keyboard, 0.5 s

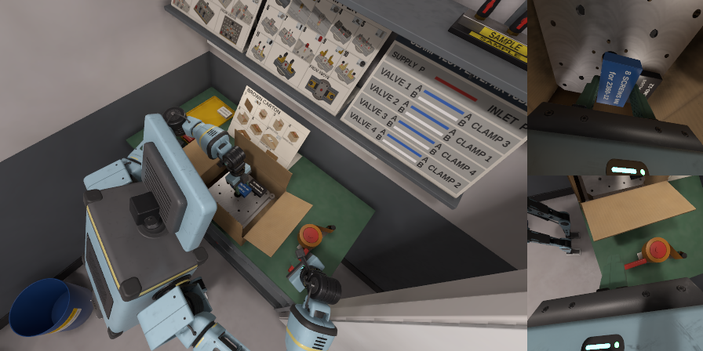R 206 901 173, -21 84 51, 73 -22 65, 0. L 16 1036 519, 19 97 -15, 64 -1 77, 50. Base. Camera 2038, 10 87 49, 99 -11 0

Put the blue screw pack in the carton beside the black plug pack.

L> d26 f44 s22 x11
